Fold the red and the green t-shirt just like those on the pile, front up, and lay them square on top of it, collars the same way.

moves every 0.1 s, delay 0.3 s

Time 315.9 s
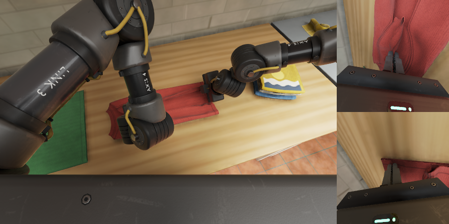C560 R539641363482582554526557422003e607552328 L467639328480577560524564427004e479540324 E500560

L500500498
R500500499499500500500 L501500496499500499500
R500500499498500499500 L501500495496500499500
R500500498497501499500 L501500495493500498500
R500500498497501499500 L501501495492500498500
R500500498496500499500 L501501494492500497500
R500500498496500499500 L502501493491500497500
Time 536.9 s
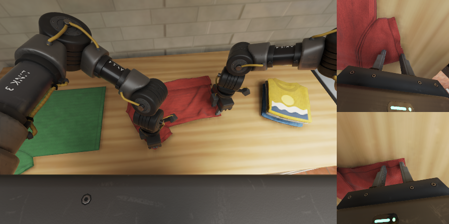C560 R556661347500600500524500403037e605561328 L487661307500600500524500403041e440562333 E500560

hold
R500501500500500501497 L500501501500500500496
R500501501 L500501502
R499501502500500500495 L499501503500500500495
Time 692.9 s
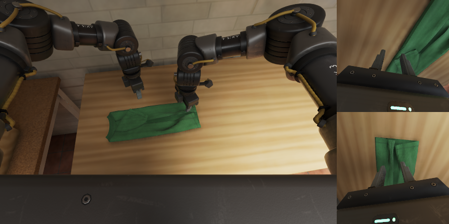C560 R518652346505600507549504413041e567556336 L467652363499600499548500413042e425554333 E500560

R483491491500488497500e475484499 L524491502499488500500
R484491491500488497503e478488499 L524492502499488500503
R484490492500488497500e479489498 L524490503498488500500
R484492492500487497500 L524491503498488500500e526495499
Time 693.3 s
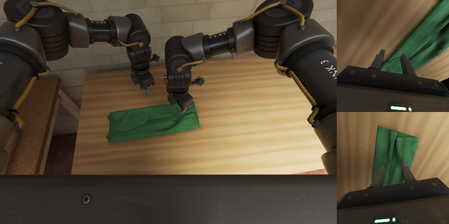C560 R512649343508599509563502422044e558550336 L476649365499600496562498422045e434554334 E500560

R484492492500488497500 L524491503498488500500e527495499
R484491492500488497504 L523491503498488500503e527494498
R483491491501488498500 L523491503498488500500e527496497
R483491492501488498500 L523490503499488500500e526493497
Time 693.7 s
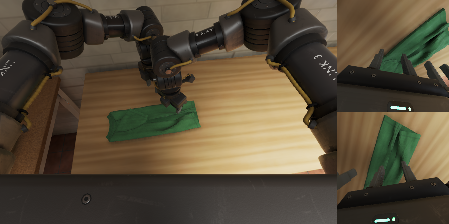C560 R505645339510599510575499434047e549546334 L486645366500600494575496434048e444552334 E500560

R484492492500488497500 L523492503499488500500e526497495
R485492493500490497500 L520492503499489500500e523497494
R491495495500494498500 L513495502e516496496
L505498501e507493499
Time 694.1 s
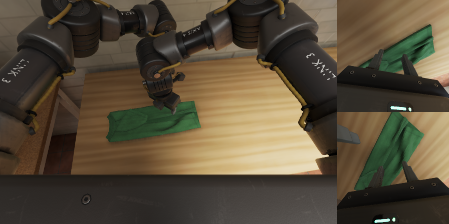C560 R499642336512598513585497448051e541543332 L495641367501600492585494447051e455550332 E500560

R499500500500499500503 L501500500500499500503e502491501
R496498498500497500500 L505498501499497500500
R493496496500495499500 L510496501499495500500
R494496496500495499500 L509497501e511498497
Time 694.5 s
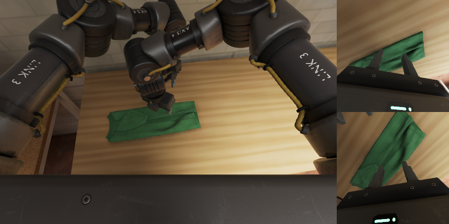C560 R496640334513598514589495454051e538542331 L499640368502600491589494454051e459548332 E500560

L504498500500498500500e504491500
Le501487501
Le501486500
R498500499500499500500 L503499500500498500500
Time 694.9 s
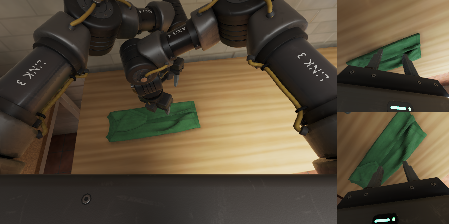C560 R494639333513598515591494459054e536541330 L502639369503599490591493459054e463546331 E500560

R495498498500497499500 L506498500500497500500
R495497497500497499500 L506498501499497499500
R497498498500498499500 L504498501499498500500
R499499499500499500500
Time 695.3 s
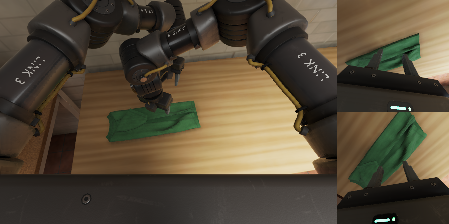C560 R493639333513598515592494460054e535541330 L503638369503599490592493461054e465543330 E500560

L502500499500499500500
L500500500
hold
hold
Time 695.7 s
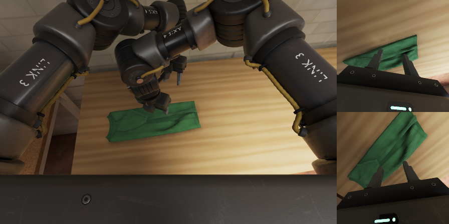C560 R492638333514598516593493463054e534540330 L505638369503599489593493463054e466544329 E500560

hold
R500500500
L501500500e501495500
Le501490500
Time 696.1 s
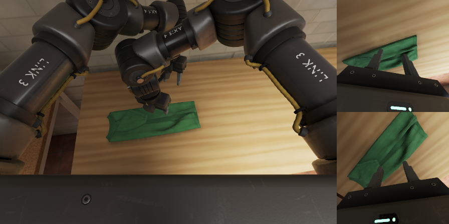C560 R492638333514598515593493463054e534540330 L504638369504599489593493463054e466544330 E500560

Le503485498
hold
Le504487497
hold
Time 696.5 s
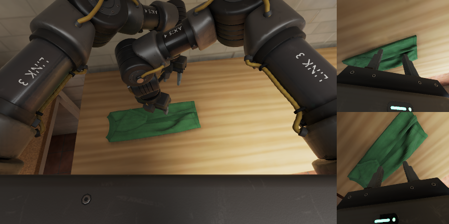C560 R492638333514598515593493463054e534540329 L505638369504599489593493463054e466540329 E500560

hold
hold
hold
B500500504
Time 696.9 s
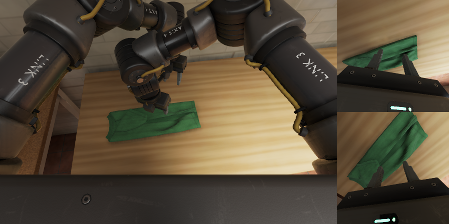C560 R492638333514598515593493463054e534540330 L505637369503599489593493463054e467537328 E500560

B500500513
B500500528
R498500499 L498500500 B500500543
L496500500 B500500556
B500500565
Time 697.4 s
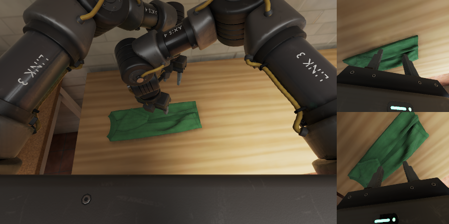C560 R492638333513598515593493463054e533540330 L504638369503599489593493463054e467537328 E500560

R498500500 B500500572
R499500500500499500500 L500499499 B500500575
B500500576
B500500576
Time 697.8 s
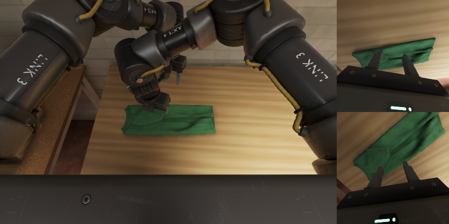C560 R492638332514598515593493463054e534540329 L504638369504599489593493464054e467537328 E500560

B500500570
B500500561
B500500550
R502499499 B500500538
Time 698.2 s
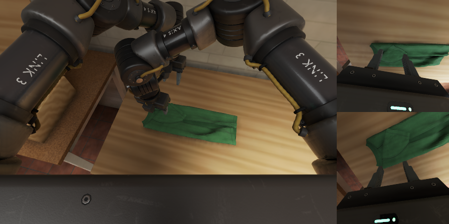C560 R492638333514598515593493464054e534540329 L504637369504599489593493463054e467537328 E500560

L503500500 B500500523
R502500500
R503500501500501500500 L503500500
hold
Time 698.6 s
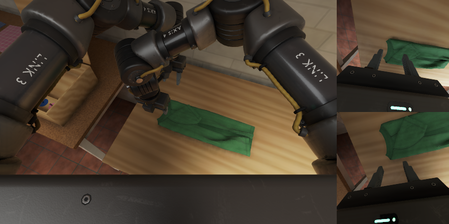C560 R492638332514598516593493464054e534540329 L504637369504599489593492464054e467537329 E500560

hold
R499500499
hold
hold
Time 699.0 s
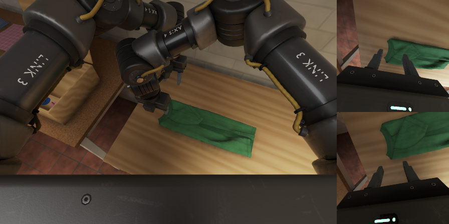C560 R492638333514598515593493463054e534540329 L504637369504599489593493463054e467537328 E500560

hold
hold
R500503500 L500503500
R500509500e500510500 L500509500e500510500
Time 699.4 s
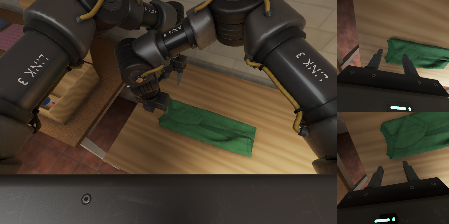C560 R492638333514598515593493463054e534540329 L505637369504599489593493463054e467537328 E500560

R500518500e500518500 L500518500e500519500
R500526500e500525500 L500526500e500525500
R500529501e499527500 L500529500e501527500
R500526500e499526500 L500526499e501525500
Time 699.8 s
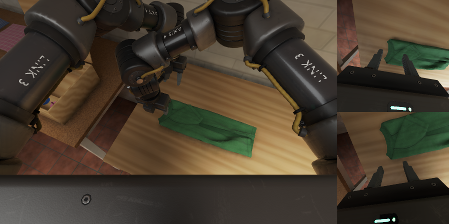C560 R492638333514598515593493463054e534540330 L505638369504599489593493463054e468537329 E500560

R500520500e500521500 L500520500e500521500
R500519499e500520500 L500519501e500520500
R500519499e500520500 L500520500e500520500
R500515500e501516500 L500515500e499515500
